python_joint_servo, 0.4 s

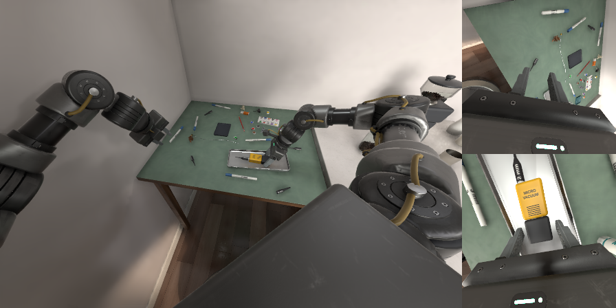R joints 78 77 -100 104 -50 -1 -110, 457 -472 905, 25 25 -93, 70 -71 0, 64. L joints 86 0 -65 72 -83 -27 -10, 639 -66 1105, 40 -32 -86, 20 -88 43, 38. Torso joints 802. Camera 118 -43 1498, 58 -36 -73, -53 -85 0
right.servo_j([1.365, 1.343, -1.753, 1.817, -0.864, -0.016, -1.920])
right.gripper.move(0.064)
left.servo_j([1.495, 0.001, -1.143, 1.249, -1.456, -0.472, -0.170])
left.gripper.move(0.038)
torso.move(0.802)

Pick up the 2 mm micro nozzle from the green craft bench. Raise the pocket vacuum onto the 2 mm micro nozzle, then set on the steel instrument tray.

right.servo_j([1.465, 1.423, -1.681, 1.888, -1.026, 0.034, -1.898])
